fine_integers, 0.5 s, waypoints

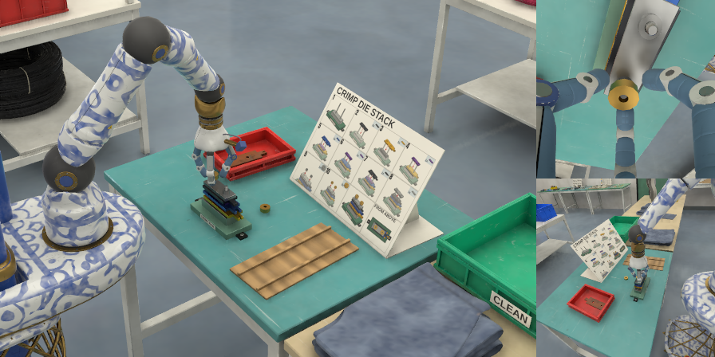R 452 30 123, 1 -1 -100, -98 18 -1, 34, tips 0 -25 146, 22 13 146, -22 12 147. Base. Camera -522 -1468 1279, 51 66 -55, 80 -60 1
45183,3004,12327,-20055,24154,-218,3426,0,-2496,14641,2157,1293,14648,-2213,1221,14656,0,0,0

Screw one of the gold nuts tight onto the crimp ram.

45173,2999,12320,-20388,23867,-209,2631,0,-1996,14641,1757,994,14648,-1814,1021,14656,4,17,0
